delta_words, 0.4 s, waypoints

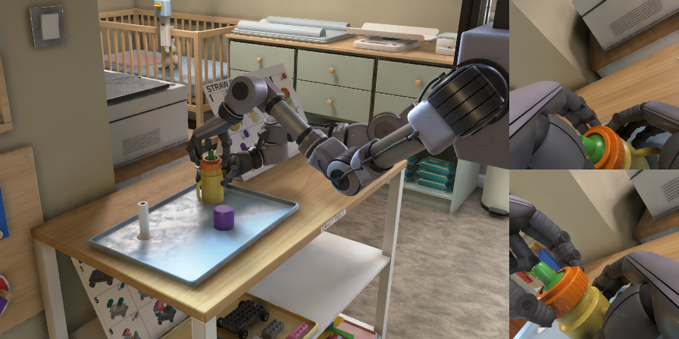R -107 569 1328, -36 28 -89, -93 0 37, 53, tips 15 13 124, 24 82 125, 5 81 125, -14 81 122, -34 77 110. L -109 513 1326, 1 100 -1, 96 -1 -28, 50, tips 16 -13 125, 23 -78 125, 5 -79 125, -12 -43 55, -28 -40 51. Base. Camera 631, 0 38 93, 100 -1 0

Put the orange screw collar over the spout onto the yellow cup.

R right 0 tipaway 0 close 15t500509499i500498500m500496500r500498500l500500500 L right 1 down 1 near 1 cw 49 close 15t502474495i499512498m500513497r500501500l500500500 B500500500
